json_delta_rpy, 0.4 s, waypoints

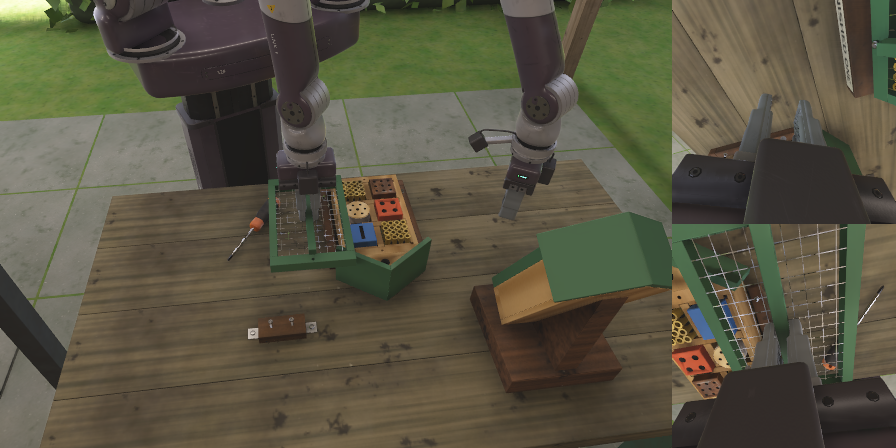R 342 -39 149, 1 -1 -100, -42 -91 0, 12. L 519 288 145, 0 -1 -100, 58 -81 1, 25. Base. Camera 911 -325 763, -60 36 -71, 52 86 0

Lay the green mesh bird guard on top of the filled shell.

{"right": {"position": {"x": -3.8, "y": 107.8, "z": -4.5}, "rotation": {"roll": 0.9, "pitch": 0.1, "yaw": 0.5}, "grip": 0.07}, "left": {"position": {"x": 0.1, "y": 0.3, "z": -0.3}}, "base": {"forward": 0.0, "left": 0.1, "turn_left": 0.0}}
